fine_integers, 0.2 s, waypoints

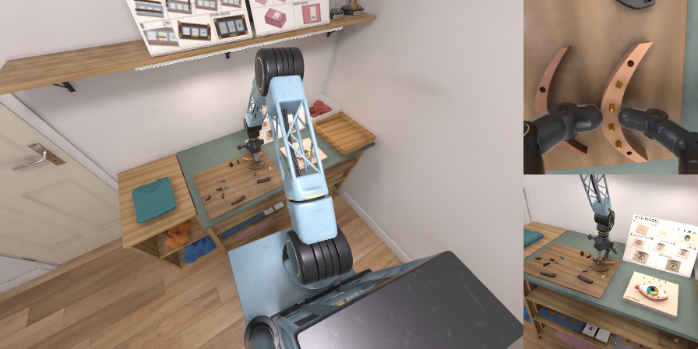R 747 -54 28, 0 0 -100, 100 -4 0, 15, tips 0 -20 158, 30 125 157, 0 18 161, -30 124 157. Camera 9 177 904, 55 -21 -81, -36 -93 0
74684,-5446,2768,-22694,-21718,-18,1474,0,-2037,15780,3034,12473,15701,0,1767,16057,-3034,12444,15721

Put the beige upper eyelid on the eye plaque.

74715,-5443,3161,-22695,-21719,-19,0,0,-1809,15609,3034,12004,16119,0,1261,15780,-3034,11800,16206
